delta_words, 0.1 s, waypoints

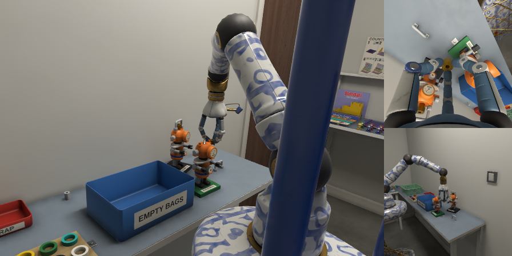R 101 334 1011, 1 100 -1, -45 0 -89, 20, tips 0 -19 146, 15 8 145, -16 8 145. Base. Camera 1305, 2 28 96, 100 -6 0

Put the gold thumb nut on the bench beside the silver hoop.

R right 10 down 52 away 19 tipaway 1 cw 11 close 14t500508497i490495495m510494495 B500501500
